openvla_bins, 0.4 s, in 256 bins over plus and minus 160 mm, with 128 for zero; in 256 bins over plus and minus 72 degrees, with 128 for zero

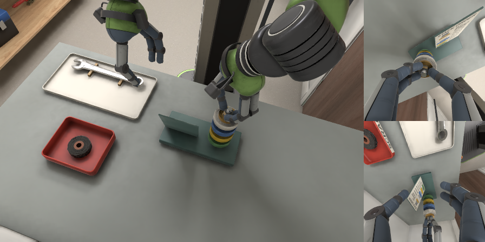R -80 -117 553, 21 63 75, 48 -73 49, 63, tips 0 -41 146, 12 40 146, -12 39 146. L 99 -23 532, -5 56 83, -58 -69 43, 11, tips 0 16 144, 12 -11 145, -12 -13 146. Base. Camera 596, 5 -53 -85

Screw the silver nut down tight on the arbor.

128 128 128 128 128 128 129 128 128 128 128 128 128 128 128 128 127 129 128 130 123 119 32 128 135 130 128 124 129 128 121 129 128 128 128
